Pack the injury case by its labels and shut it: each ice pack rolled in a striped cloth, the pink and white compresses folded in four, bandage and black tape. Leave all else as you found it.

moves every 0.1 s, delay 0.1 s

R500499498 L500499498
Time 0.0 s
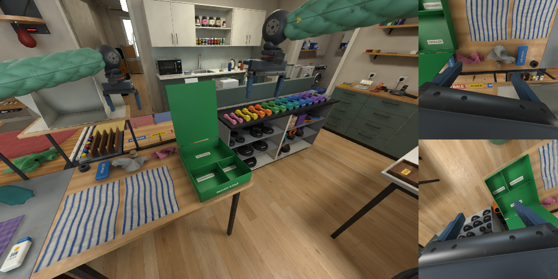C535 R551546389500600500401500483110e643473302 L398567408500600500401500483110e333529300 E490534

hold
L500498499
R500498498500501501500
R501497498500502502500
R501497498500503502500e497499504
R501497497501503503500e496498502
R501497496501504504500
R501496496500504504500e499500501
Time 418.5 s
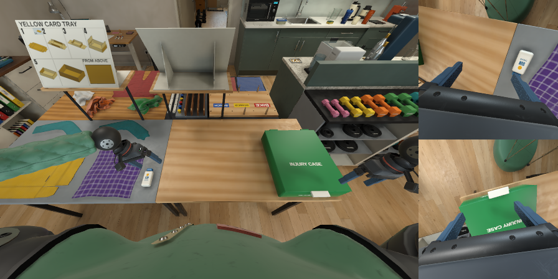C552 R643638302483598493401483500110e687535194 L428648327543590500410543500110e305573255 E500552

done
